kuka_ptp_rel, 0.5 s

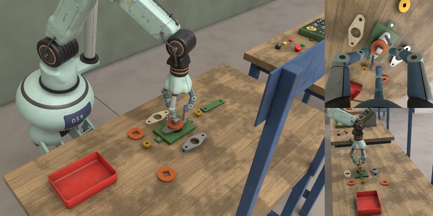R joints -10 17 93 -2 59 18, 481 90 103, 0 1 -100, 99 -13 0, 54, tips 0 -35 147, 30 18 147, -30 17 147. Torso joints 190. Base. Camera 971 -649 791, -47 63 -61, 78 62 5

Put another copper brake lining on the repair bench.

PTP_REL {A1 0.15, A2 3.43, A3 3.20, A4 -0.22, A5 -6.82, A6 0.65}
GRIP(55.3)
